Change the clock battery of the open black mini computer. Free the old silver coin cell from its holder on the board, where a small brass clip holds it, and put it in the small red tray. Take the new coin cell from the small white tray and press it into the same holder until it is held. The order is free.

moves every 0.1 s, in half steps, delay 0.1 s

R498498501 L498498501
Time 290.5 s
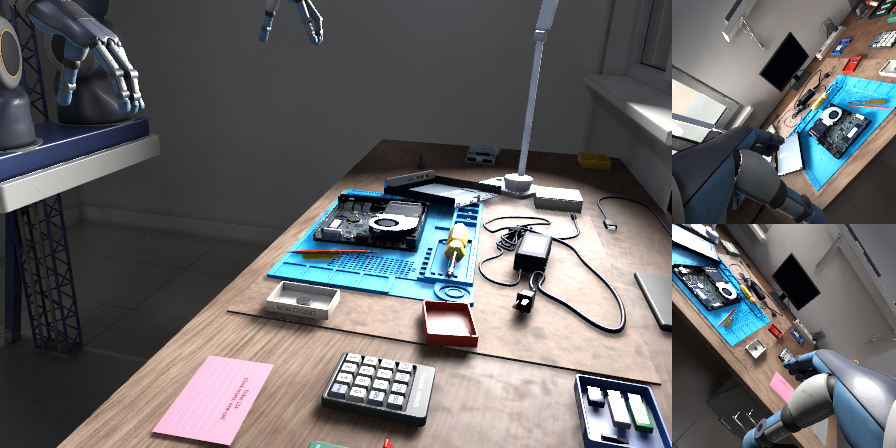C520 R428526423500600500596500473081t513490603i518589604m503590605r489590602e359429473 L477510523500600500404500527081t513510603i518411604m503411605r489410602e381428550

Rm500499500
Ri498500500m500484499r500491501
Ri496500500m500463488r500464495
Ri496500500m501452468r502446473
Ri497500500m502463463r502455456
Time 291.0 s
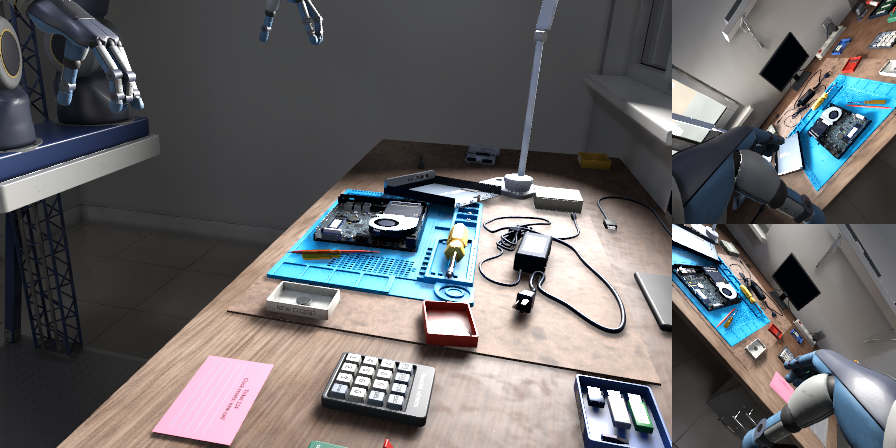C520 R428526423500600500596500473074t513490603i515589604m503564600r489568602e359429473 L477510524500600500404500527081t513510603i518411604m503411605r489410602e381428550

Rm502482471r502478459
Rm501495487r501496477
Rm500498494
Rt500501500i500499500m500500496r500500497
R510506513500504500500t500508501i499491500 L501498509
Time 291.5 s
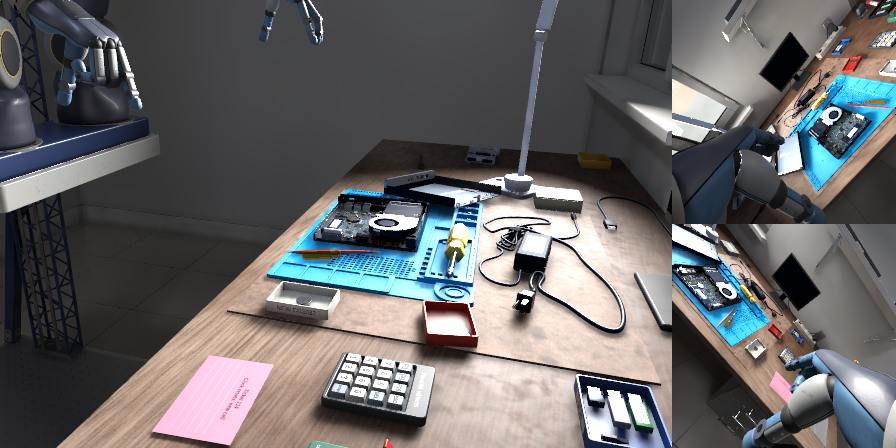C520 R428526423500600500596500473060t513490603i513588604m505536564r492534557e359429473 L477510524500600500404500527081t513510603i518411604m503411605r489410602e381428550

R531516531500512500500t500512496i500488495 L505498523
R540520539499514498500t500515490i500485488 L506498532
R537516534499512498500t500513487i500488487 L504498530
R529514529500512500500t500510490i500490492 L505498527
R529514529500512500500t501511494i501490497 L506498529
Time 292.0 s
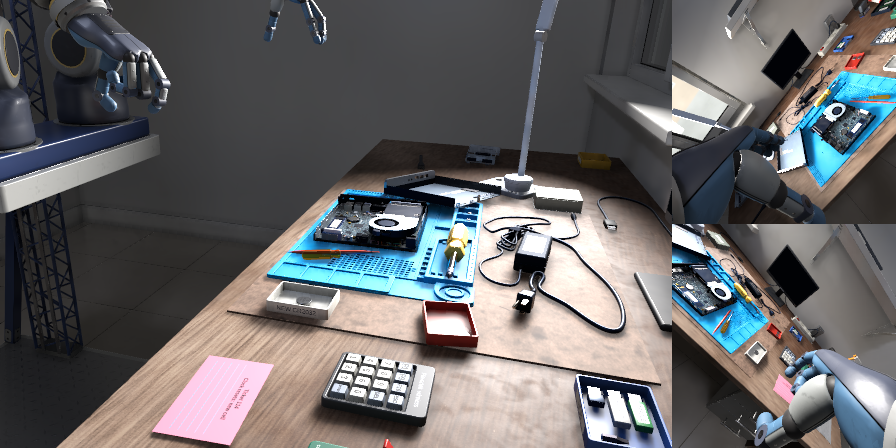C520 R436530430500600500593500464033t513507594i513569593m505537563r491534555e361429472 L478510530500600500404500527081t513510603i518411604m503411605r489410602e382428550

R529514529499512498500t501509498i501495499 L506498529
R527512525499510498500t501512497i502488496m500500498r500500499 L505498527
R525512522500508500500t500503500i500498500m500500499r501500500 L505498523
R523512521500508500500i500499501m500500501r500500501 L505498523
R523510521500508500500t500498501m500500501r500500501 L506498525
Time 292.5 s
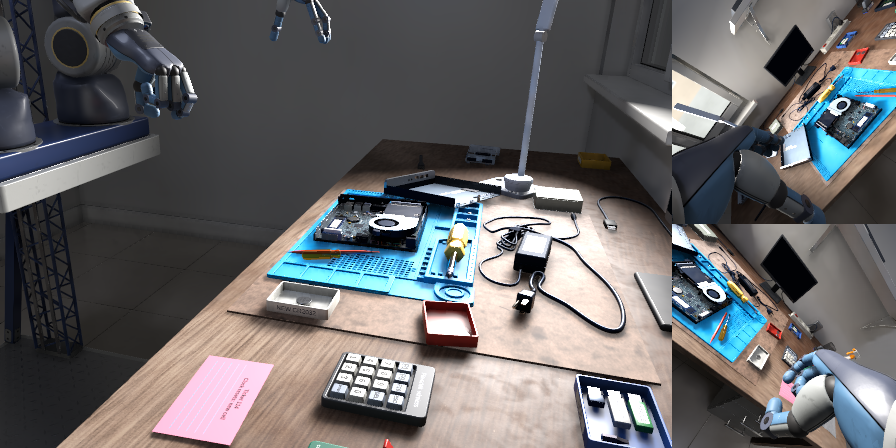C520 R444535437501600500589499455015t514520590i514558590m505537561r492534555e368430472 L480510536500600500404500527081t513510603i518411604m503411605r489410602e383428551

R523510521500508500500t500506498i501491497m500500499r500500499 L503498524
R524510523500508500500t500500499i500501500m500500499r500500499 L503500524
R529514529498510501500t500499500i500502500m500500501e542508530 L507500531
R540520539497514499500m500500501r500500501e553512536 L510498539
R547524546499516498500e558516533 L510498543
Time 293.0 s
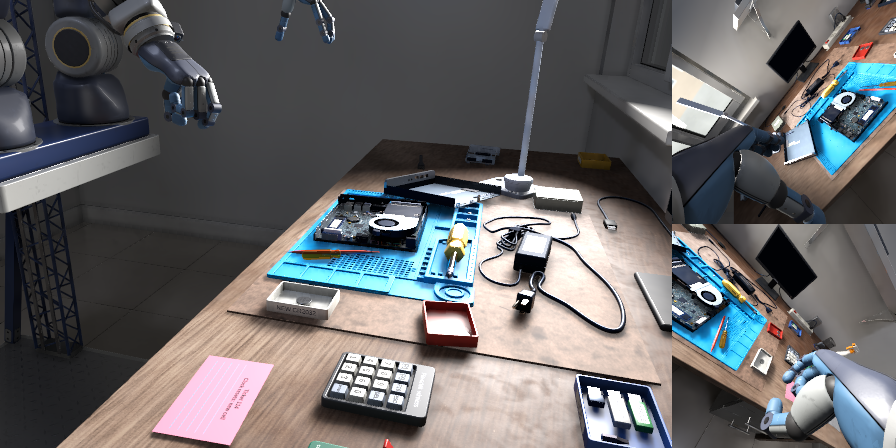C520 R451538443500600499585499447016t514520590i514559591m505537562r492534555e377431478 L482510544500600500404500527081t513510603i518411604m503411605r489410602e385428552

R559528553499520498500e563522534 L509498541
R568534561500524500500 L508498535
R571538566500526500500 L505498523
R571536566499526498500
R570536565499526498500
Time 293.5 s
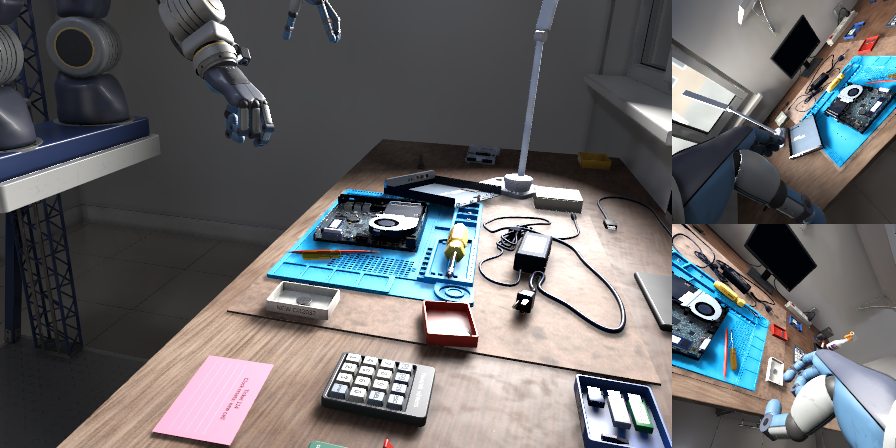C520 R469548459501600498572498430017t514519590i514560591m505537562r492534556e395438488 L485510552500600500404500527081t513510603i518411604m503411605r489410602e388429553

R570536565499526498500
R572536564499526498500
R573536565499526498500
R571536566500524500500
R570536565502524499500
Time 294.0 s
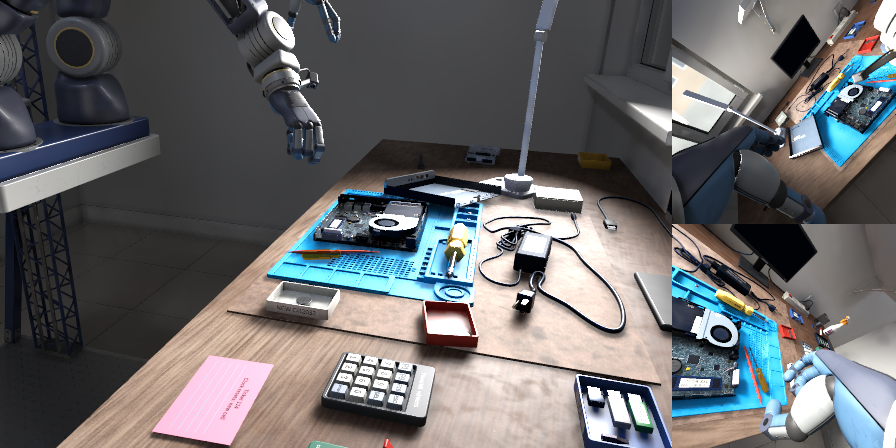C520 R489558476501600497553497415017t514519590i514560591m505537562r492534556e414452495 L485510552500600500404500527081t513510603i518411604m503411605r489410602e388429554

R567536560501526497500
R562538556499524498500
R553540547499522498500
R541542536499522498500
R526542524499518498500e529568524
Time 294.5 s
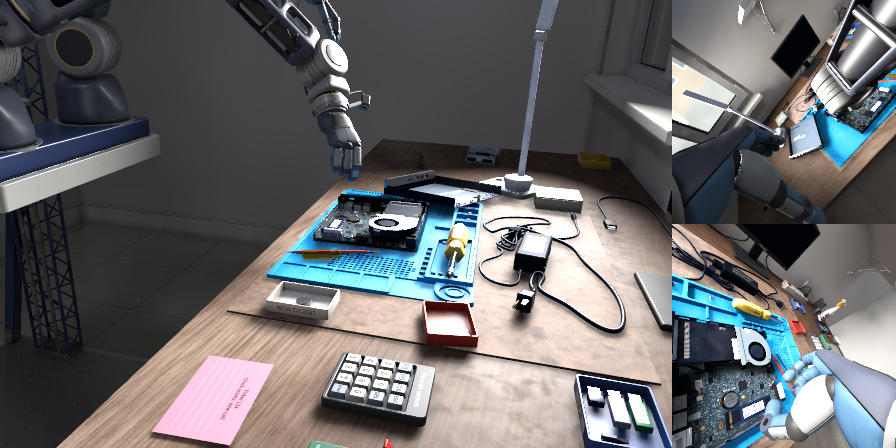C520 R506569491501600497532497405017t514519590i514560591m505537562r492534556e429473502 L485510552500600500404500527081t513510603i518411604m503411605r489410602e388429553

R516540514499516498500
R508532505499512498500
R501524502500508500500
hold
R497502499
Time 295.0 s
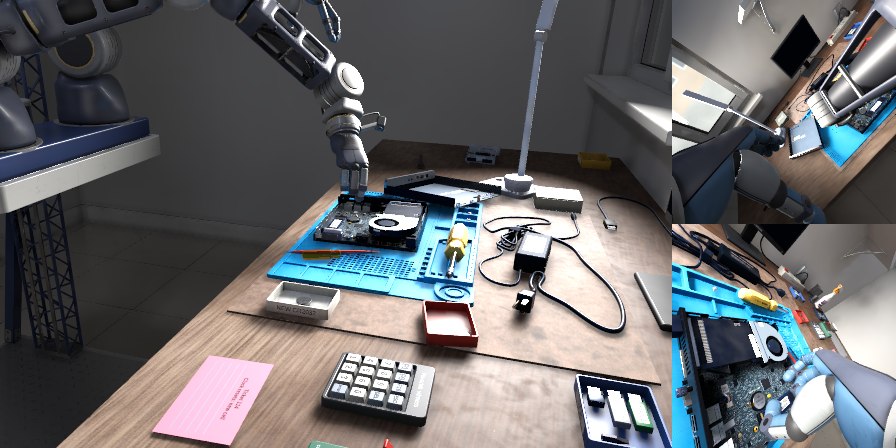C520 R509578494500600496521496402017t514519590i514560591m505537562r492534556e435488506 L485510552500600500404500527081t513510603i518411604m503411605r489410602e388429554

R499498498
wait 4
R497496499 L496498500
R497494499 L496496500
hold
hold
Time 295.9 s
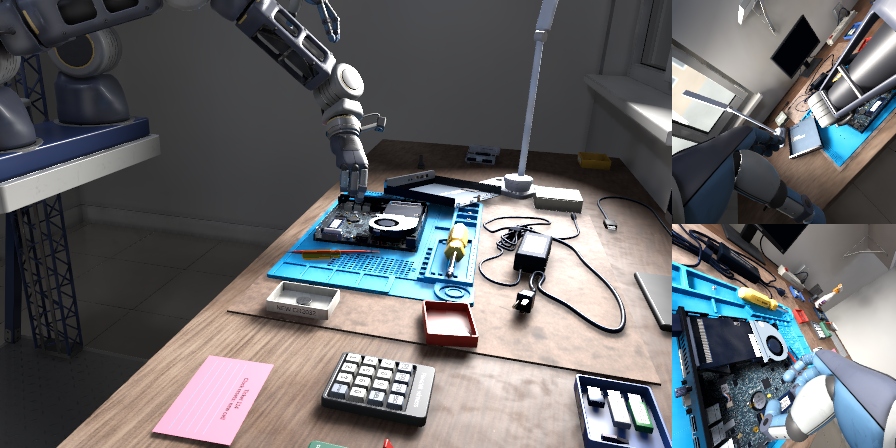C520 R509578494500600496521496402017t514519590i514560591m505537562r492534556e435487506 L485510552500600500404500527081t513510603i518411604m503411605r489410602e387429554

hold
R496514500
R494530501
R496536500500502500500
R496532500
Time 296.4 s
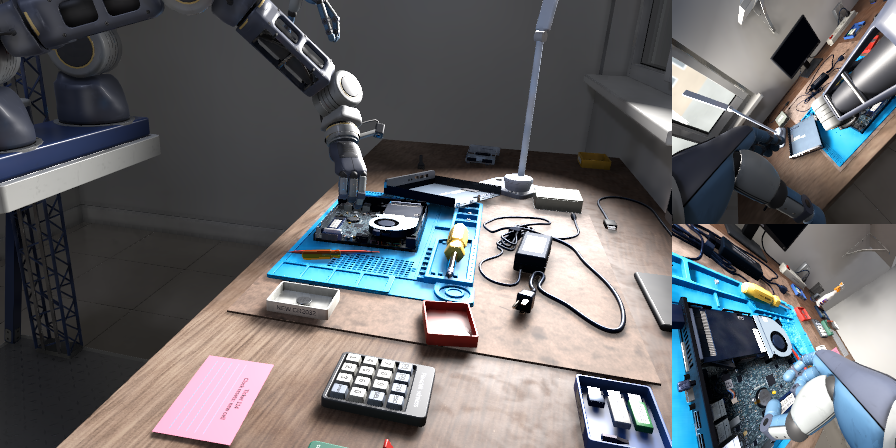C520 R508582494500600496521496402017t514519590i514560591m505537562r492534556e435489506 L485510552500600500404500527081t513510603i518411604m503411605r489410602e387429553

R496528500
R498522501
R498516501
R497510499
hold
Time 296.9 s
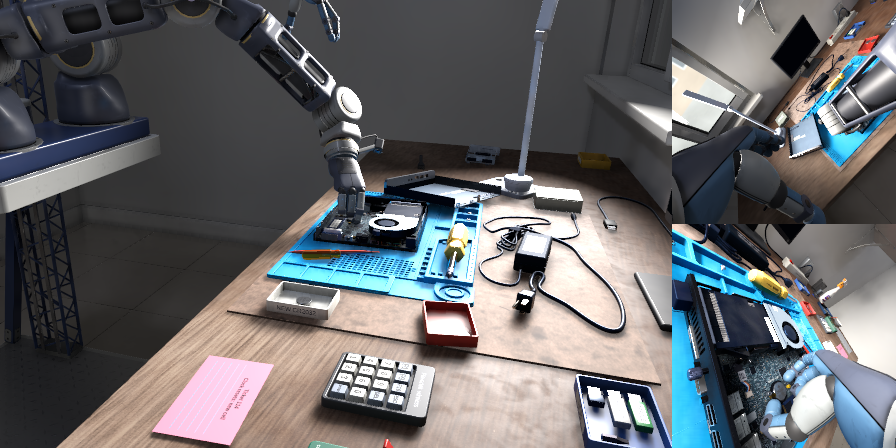C520 R508589494500600496520496402017t514519590i514560591m505537562r492534556e437494507 L485510552500600500404500527081t513510603i518411604m503411605r489410602e387429553

hold
R494498499
R492494498t500505500i500496500
Rt500505500
Ri500496500
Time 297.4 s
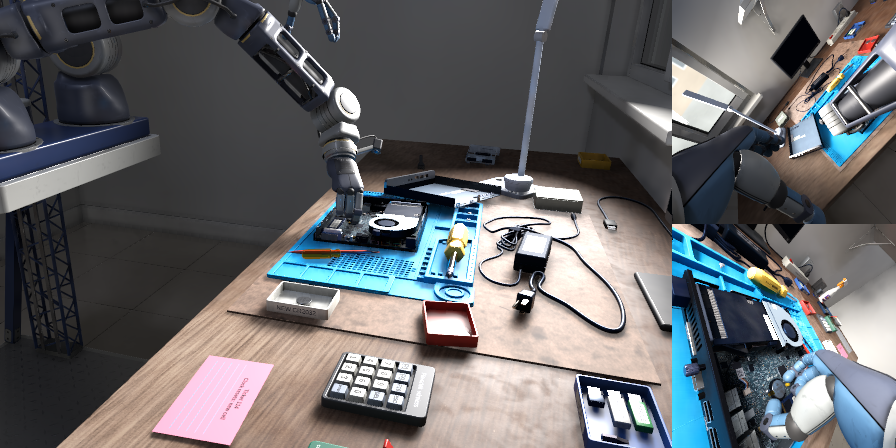C520 R507589494500600496520497402013t514522590i514558591m505537562r492534556e436493507 L485510552500600500404500527081t513510603i518411604m503411605r489410602e387429554

Ri501496500
Rt500497500i501496500
Ri501496500
Ri500496500
R497498499i500496500
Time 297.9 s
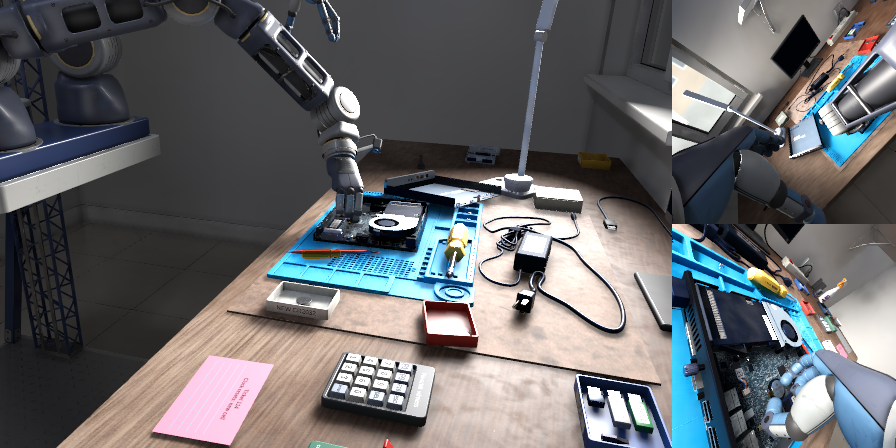C520 R507589494500600496520496402012t514520590i515553591m505537562r492534556e436493507 L485510552500600500404500527081t513510603i518411604m503411605r489410602e387429554

Rt500503499i500498499r500500499
Rt500504499i500497498m500500499r500500498
Rt500505499m500500498
Ri501496499
Rt501504499i501495498m500500498r500500499
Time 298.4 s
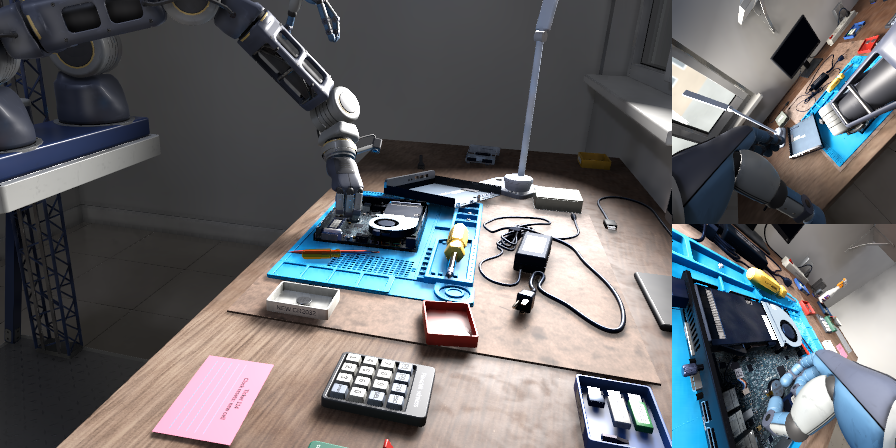C520 R507589494500600497520497402009t514523590i515552591m505537561r492534554e436493507 L485510552500600500404500527081t513510603i518411604m503411605r489410602e387429553

Rt501504499i501494498
Rt501504498i501493497r500501499
Rt500505498i501492497m500500499r500501499
Rt501506497i502491496m500500499
Rm500500499r500500499
Rt501507497i502490495m500500499
Rt501508497r500500499
Rt501508496i502489494m500500499
Rt501509496i502489494r500500499
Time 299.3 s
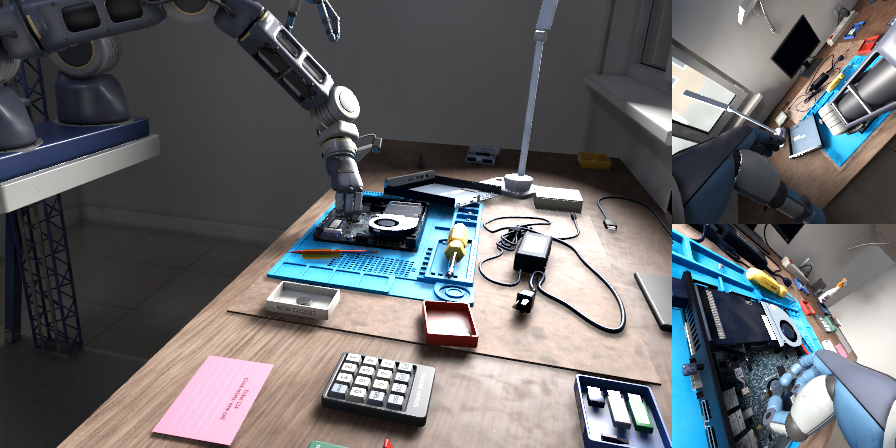C520 R507588494500600496520496402008t514524591i515552592m505537558r492534552e436493507 L485510552500600500404500527081t513510603i518411604m503411605r489410602e387429554

Rt501510495i502488493
Rm500500499
Rt501511495i502487493
Rt501512494r500500499
Ri503486492
Rt501513494
Rt501513493i503485491m500500499
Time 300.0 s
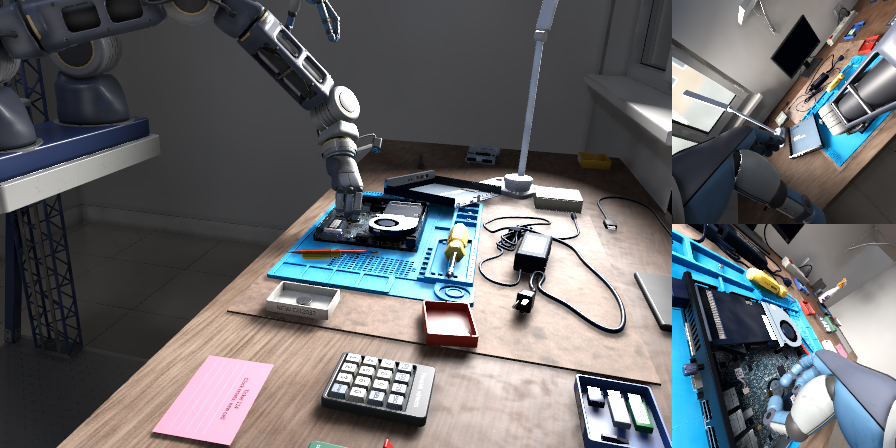C520 R507588494500600497520497402008t514524591i515552592m505537557r492534550e436493507 L485510552500600500404500527081t513510603i518411604m503411605r489410602e387429554

Rt501514493i503484491
Ri503484490r500501499
Rt501515492i503483489
Rt501516492
Rt501517491i503482488
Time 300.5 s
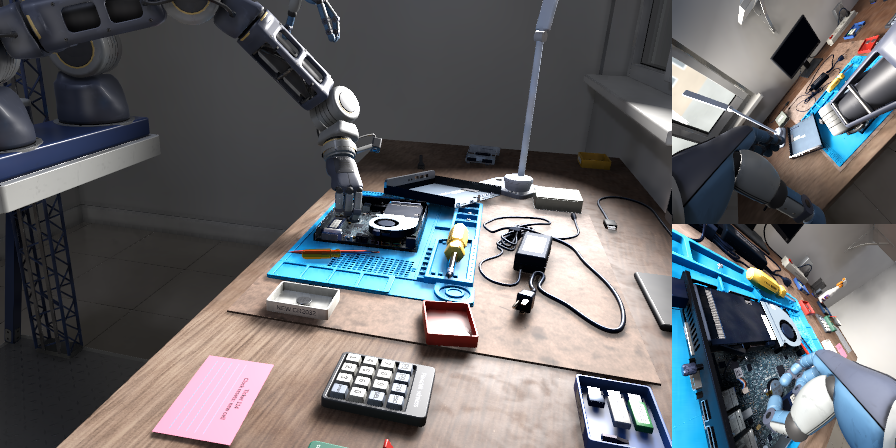C520 R507588494500600497520497402008t514524591i515552592m505537556r492535549e436493507 L485510552500600500404500527081t513510603i518411604m503411605r489410602e387429554

Rt502517491m500501499
Ri504481488
Rt502518490i504481487
Rt502519490i504480487r500500499
Rt502519489i504480486m500500499
Rt503520489
Rt503520488i505479485
Rt503521487i505479484
Ri505478484
Rt503522486i505478483m500500499r500500499
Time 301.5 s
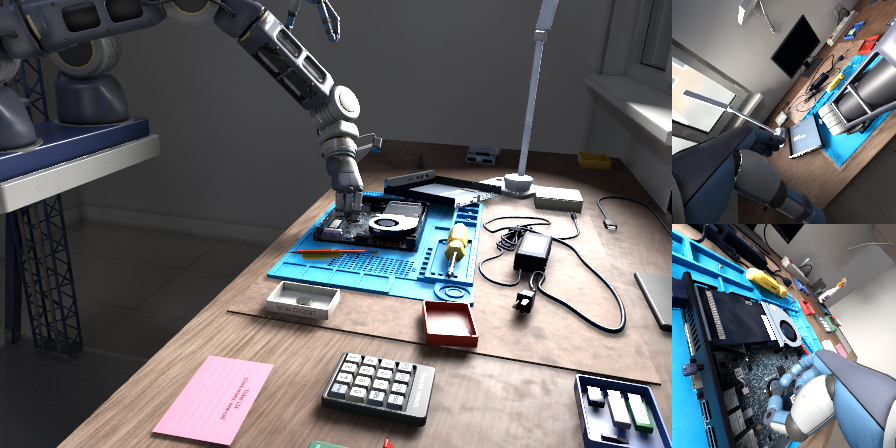C520 R507588494500600497520497402008t514524591i515552592m505538553r492536548e436493507 L485510552500600500404500527081t513510603i518411604m503411605r489410602e387429554

hold
Rt503523485i506477482
Ri506476482r500501500
Rt503524484i506476481r500501500
hold
Ri506475480m500500499r500500499
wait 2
R499502498492500498500
R499500498483500496500
R499500498481500495500
R499500498481500495500i506475479
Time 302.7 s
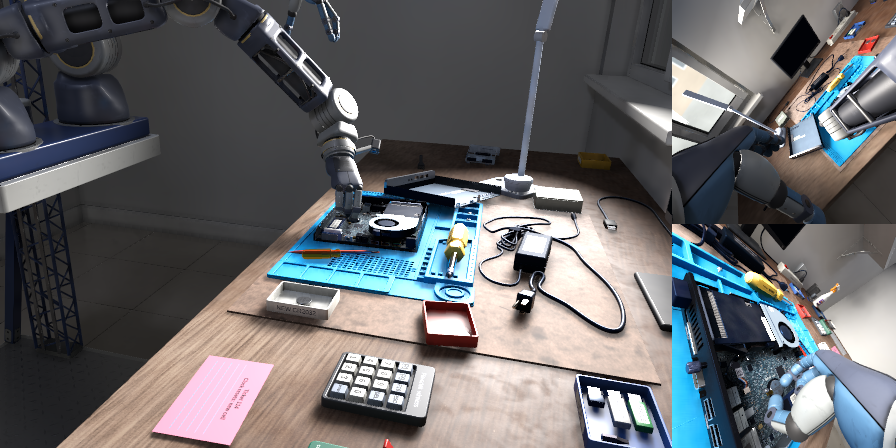C520 R507588494502599490520489403008t514525591i515553593m505538553r492536547e436494509 L485510553500600500404500527081t513510603i518411604m503411605r489410602e387429554

R498500497482500497500e497522533
R498500497482500497500
R498500497483500496500
R498500497486500497500t503519490i505479485
R500498496t501507497i502492496
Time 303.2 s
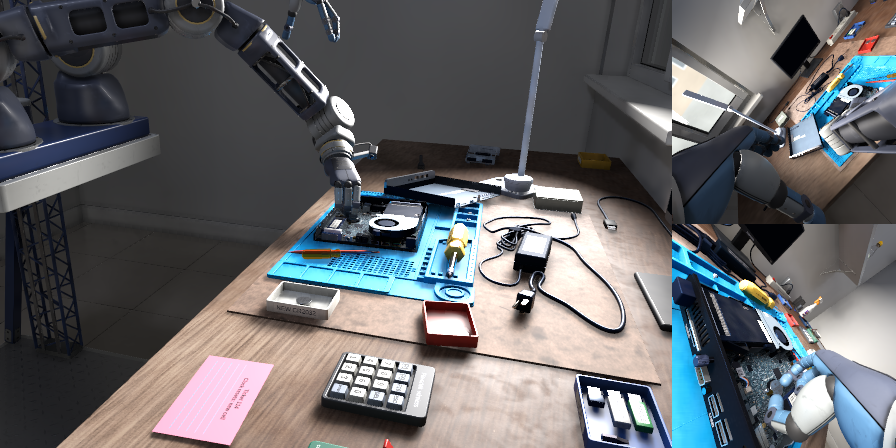C520 R507588494505597475519474405008t514525591i515553593m505538553r492536547e435498517 L485510552500600500404500527081t513510603i518411604m503411605r489410602e387429553

R499496494496500500500t500499500i500501500 L497498499
R499490494497500499500t500496500i500503499
R500482496497498499500t499495500i499505499
R499482498502488503500i499505500
R500486500505476509500t500499500m500499504r500499504
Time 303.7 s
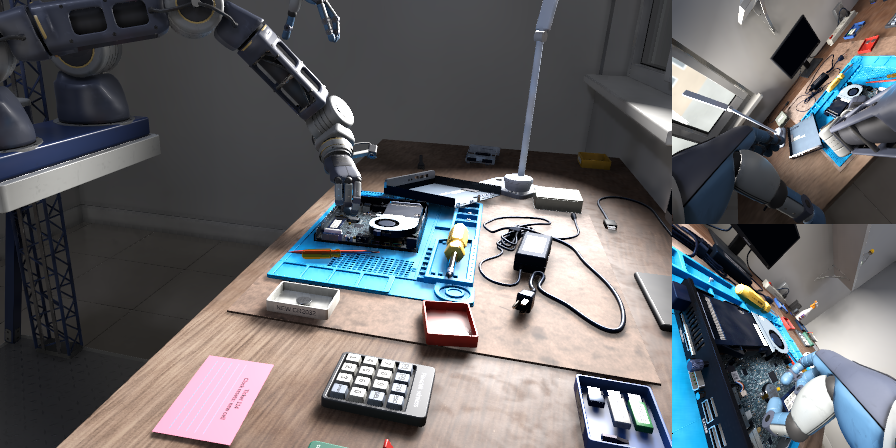C520 R507585493506596473523472407014t513520591i514557592m505538553r492536547e434496517 L485510552500600500404500527081t513510603i518411604m503411605r489410602e387429553

R499490498506468510500t501501500m500500505r500498505
R499492498506464510500i500500499m500500505r500498506
R499494498508464509500i500499499m500500505r500499505
R499494498508464509500t500501499m500500505
R499494498506464510500r500500502
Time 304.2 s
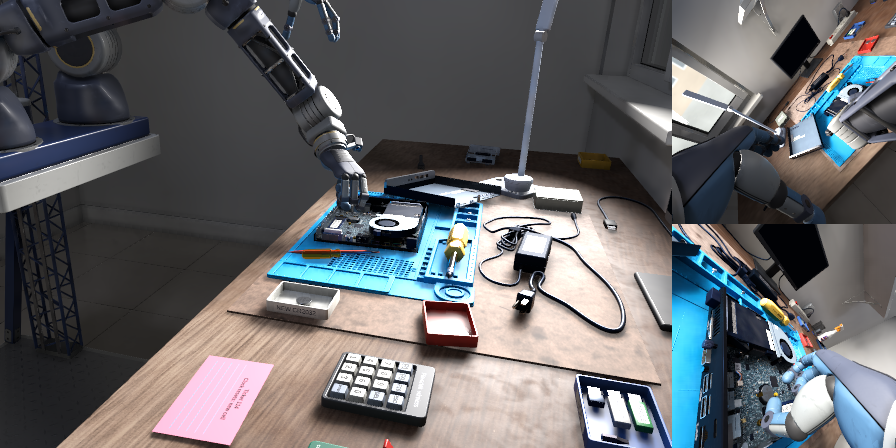C520 R508584493504598480551481416013t514521591i514557592m505537559r492534553e432488514 L485510552500600500404500527081t513510603i518411604m503411605r489410602e387429553

R499494498506466510500t500501500m500500502
R500494500509466511500r500500501
R500494500509464511500
R499492498506464510500e495478477
R499492498505468509500
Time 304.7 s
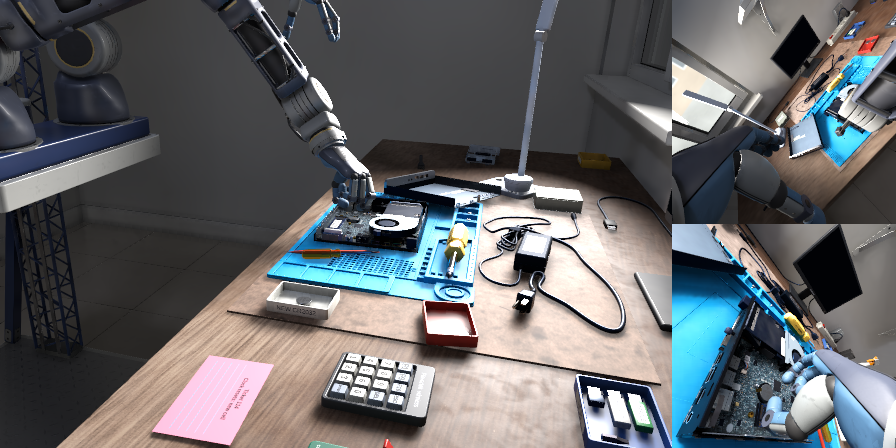C520 R508583493499599487579493439012t514522591i514557592m505537562r492534555e431478507 L485510552500600500404500527081t513510603i518411604m503411605r489410602e387429554

R500496500504480507500
hold
hold
hold
hold
R498508497
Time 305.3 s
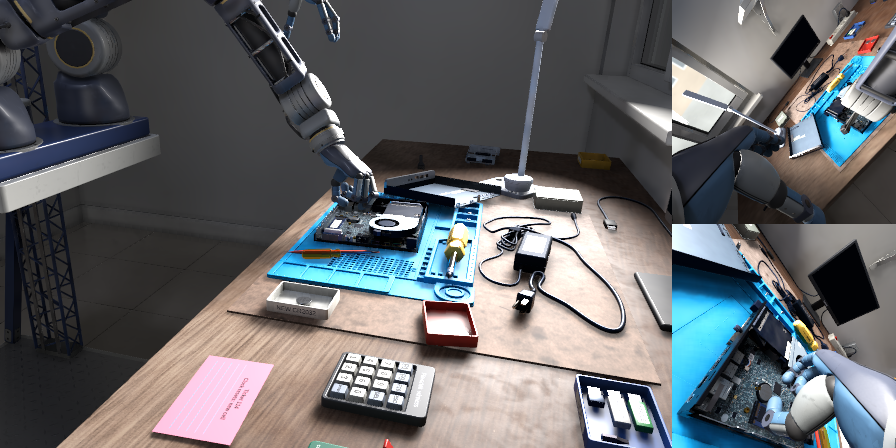C520 R508582493497599489584497447012t514522591i514557592m505537562r492534555e431477504 L485510552500600500404500527081t513510603i518411604m503411605r489410602e387429554

R497518495500498500500
R498522497
R499518498
R499512498
R500508500
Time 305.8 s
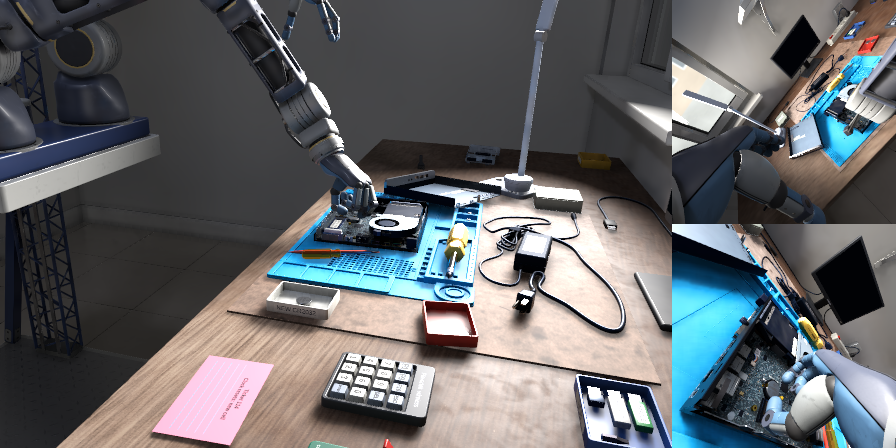C520 R508587493497599489585497447012t514522591i514557592m505537562r492534555e432480505 L485510552500600500404500527081t513510603i518411604m503411605r489410602e387429554

hold
hold
R497500499t501505500i501495500
hold
Ri501495500
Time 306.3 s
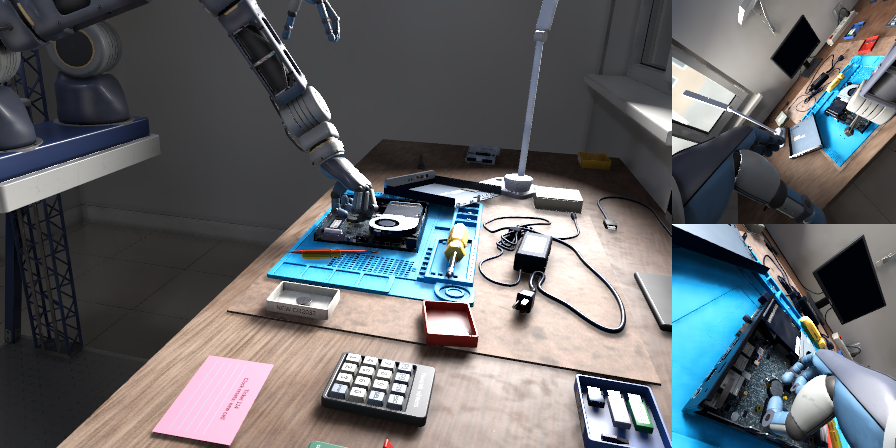C520 R508588493497599489585497447010t514523590i515555592m505537562r492534555e432481505 L485510552500600500404500527081t513510603i518411604m503411605r489410602e387429554

Ri500500499
Rt500501499i500496498
Rt501509495i502488494m500500498r500500498
Rt502518489i504480487m500500497
Rt504524484i506476482r500500497
Rm500500497
